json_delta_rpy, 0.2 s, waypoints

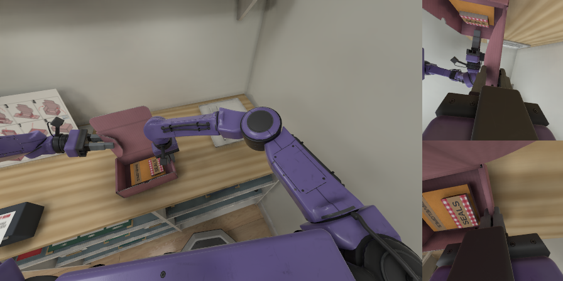R 482 126 878, 1 0 -100, 26 -96 0, 9. L 519 335 1000, 18 -92 -34, 98 19 0, 28. Base. Head -8 52. Camera 125 -10 1449, 61 -8 -79, -14 -99 0

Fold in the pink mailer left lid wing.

{"right": {"position": {"x": -0.7, "y": 0.8, "z": -0.2}, "rotation": {"roll": 0.1, "pitch": 0.0, "yaw": 0.4}, "grip": 0.00}, "left": {"position": {"x": -1.5, "y": -2.6, "z": -0.3}, "rotation": {"roll": 0.0, "pitch": -0.1, "yaw": 0.4}, "grip": 0.29}}
